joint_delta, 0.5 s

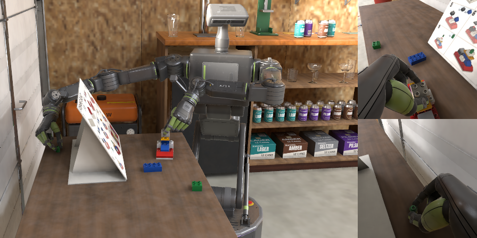R joints 60 68 -58 41 120 -51 -7, 560 -597 763, 26 54 -80, 90 -44 -1, 4, tips 15 32 124, 16 58 125, 6 44 64, -10 41 57, -21 41 52. L joints 86 4 -89 97 39 -73 121, 485 -182 834, 10 -56 -82, -99 -15 -2, 16, tips 16 -25 125, 15 -66 125, 7 -45 63, -10 -43 56, -22 -41 51. Torso joints 243. Base. Camera 2023 77 1382, -94 -13 -31, -14 99 2

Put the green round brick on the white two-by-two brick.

R502497500495500498498496t501510497i502490497m500501498r499502499l500500500 L487494490487491511503484t503459482i508539480m500500502r500500501l500500501
